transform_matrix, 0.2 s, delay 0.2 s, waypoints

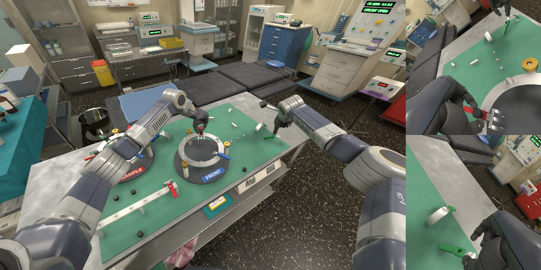R 726 -335 88, 0 0 -100, 88 -48 0, 17, tips 15 25 124, 15 70 125, 7 43 74, -10 40 66, -21 39 60. L 671 45 121, 0 0 -100, -74 68 -1, 11, tips 15 -28 124, 16 -63 125, 7 -45 63, -10 -42 56, -22 -42 51. Base. Camera 118 4 605, 73 4 -68, 6 -100 0
right matrix: 0.482 0.876 -0.003 0.726 0.876 -0.482 -0.002 -0.335 -0.003 -0.002 -1.000 0.088; gripper: 0.017; thumb: 0.015 0.025 0.124; index: 0.015 0.070 0.125; middle: 0.007 0.043 0.074; ring: -0.010 0.040 0.066; little: -0.021 0.039 0.060
left matrix: -0.676 -0.737 0.005 0.671 -0.737 0.676 -0.003 0.045 -0.001 -0.005 -1.000 0.121; gripper: 0.011; thumb: 0.015 -0.028 0.124; index: 0.016 -0.063 0.125; middle: 0.007 -0.045 0.063; ring: -0.010 -0.042 0.056; little: -0.022 -0.042 0.051
base: 0.000 0.000 0.000

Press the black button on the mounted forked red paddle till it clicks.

right matrix: 0.478 0.878 -0.001 0.727 0.878 -0.478 -0.006 -0.335 -0.006 0.002 -1.000 0.088; gripper: 0.018; middle: 0.007 0.044 0.074
left matrix: -0.683 -0.730 0.000 0.671 -0.730 0.683 0.007 0.045 -0.005 0.005 -1.000 0.131; gripper: 0.017; thumb: 0.015 -0.024 0.124; index: 0.015 -0.069 0.125; middle: 0.007 -0.043 0.071; ring: -0.010 -0.041 0.064; little: -0.021 -0.039 0.057
base: 0.000 0.000 0.001
